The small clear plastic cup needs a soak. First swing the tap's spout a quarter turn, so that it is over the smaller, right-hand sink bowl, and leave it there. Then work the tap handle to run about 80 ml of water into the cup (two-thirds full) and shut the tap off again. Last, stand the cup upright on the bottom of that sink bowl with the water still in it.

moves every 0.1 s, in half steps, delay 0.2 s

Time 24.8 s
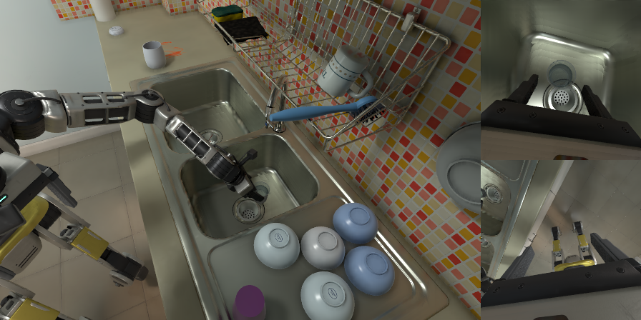C550 R422595290500600500467500406110e385551230 L510692378548585523544500410085e427625404

L526552511
L520540511
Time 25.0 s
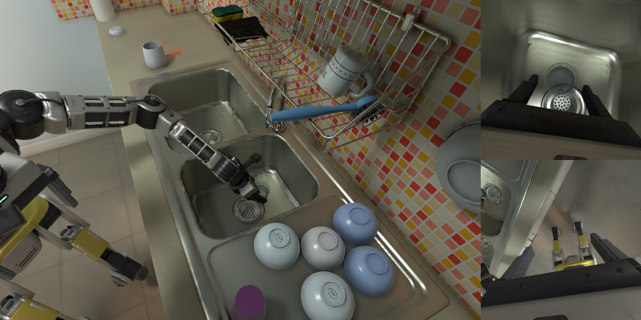C550 R422595291500600500467500406110e385551230 L513698379547585523544500410085e428627401

L512522506
L504508502
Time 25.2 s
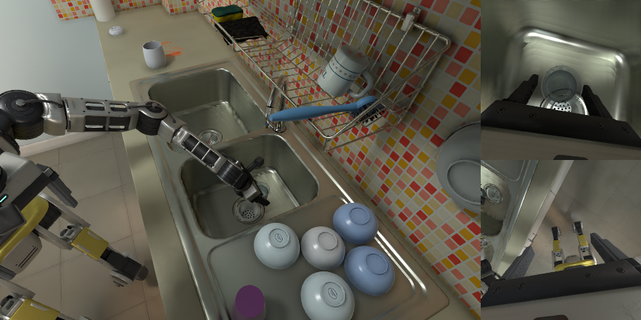C550 R422595290500600500467500406110e385551230 L516703380547585523544500410085e429629397

hold
L500500500500500500471
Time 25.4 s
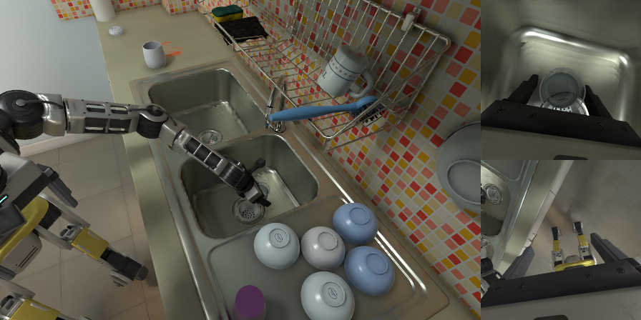C550 R422595291500600500467500406110e385551230 L516704381548585523544500410085e429630397

hold
hold
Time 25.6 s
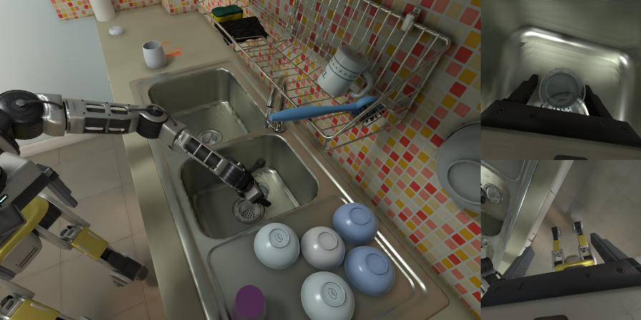C550 R422595290500600500467500406110e385551230 L516704381548585523544500410071e429630397

hold
L500496498
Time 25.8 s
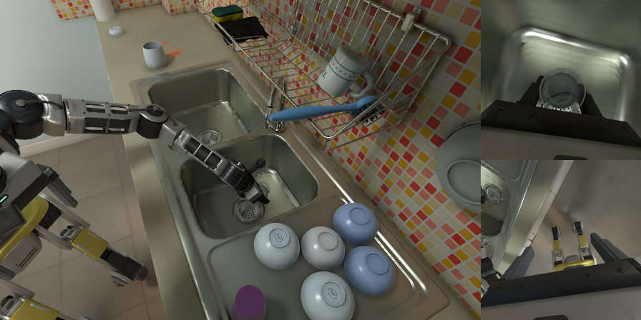C550 R422595290500600500467500406110e385551230 L516704381547585523544500410061e429630396

L500480498
L500460502
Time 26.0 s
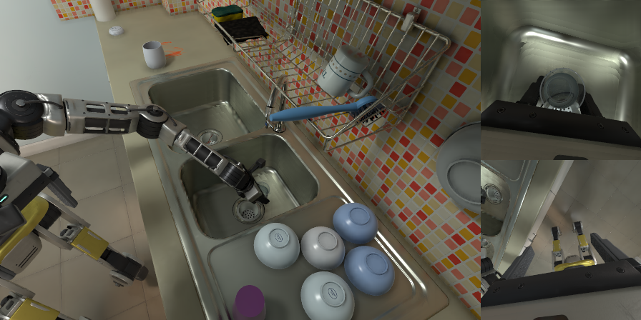C550 R422595291500600500467500406110e385551230 L516704381547585523544500410061e429630397

L498450510
L494452516
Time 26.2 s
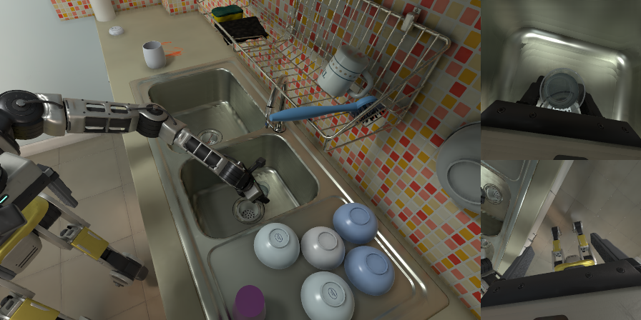C550 R422595290500600500467500406110e385551230 L516700381548585523544500410061e429628398

L491466524
L489486530
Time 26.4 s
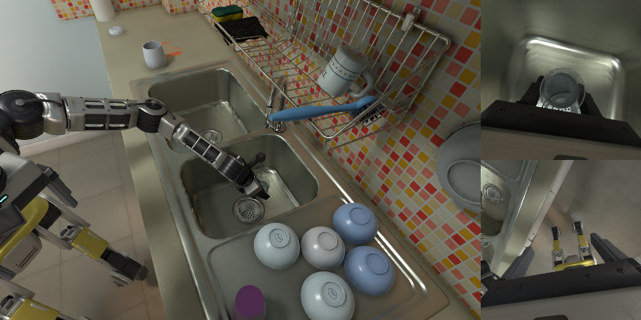C550 R422595290500600500467500406110e385551230 L515695382548585523544500410060e428626402

L489510534
L489526530
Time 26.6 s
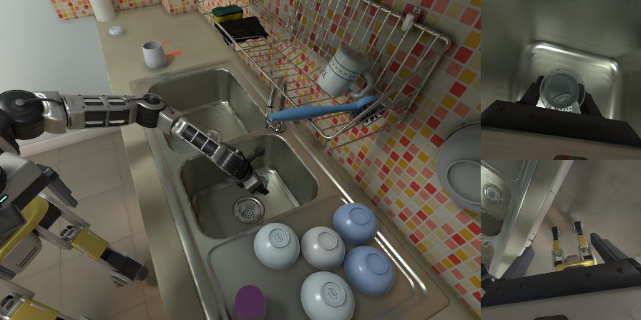C550 R422595290500600500467500406110e385551230 L514693385547585523544500410060e427625405

L491538520e496506502
L496542506e502510490
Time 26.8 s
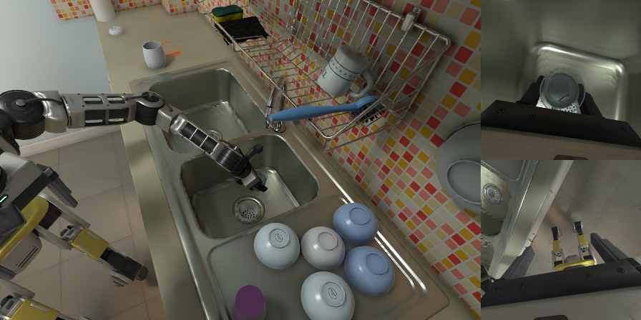C550 R422595291500600500467500406110e385551230 L513695389547585523544500410060e426625406

L500538500
L500530500
